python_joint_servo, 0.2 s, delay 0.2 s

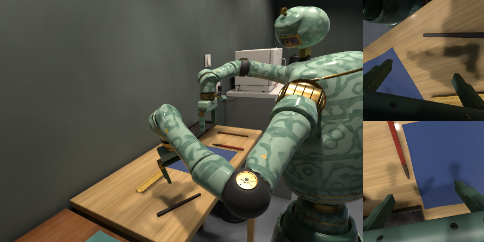R joints 114 9 -98 92 -109 100 -129, 474 18 119, 0 0 -100, 0 100 0, 110. L joints 26 67 -4 117 138 -126 37, 402 353 74, -4 -35 -94, 64 71 -29, 110. Torso joints 236. Base. Camera 53 897 448, 52 -80 -30, -85 -52 -6
right.servo_j([1.998, 0.158, -1.713, 1.609, -1.907, 1.752, -2.258])
right.gripper.move(0.110)
left.servo_j([0.456, 1.172, -0.062, 2.046, 2.410, -2.198, 0.653])
left.gripper.move(0.110)
torso.move(0.236)
base.move(0.000, 0.000, 0.000)

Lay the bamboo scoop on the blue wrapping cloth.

right.servo_j([1.997, 0.159, -1.712, 1.610, -1.907, 1.752, -2.257])
left.servo_j([0.860, 1.119, -0.500, 1.903, 2.347, -2.147, 0.347])
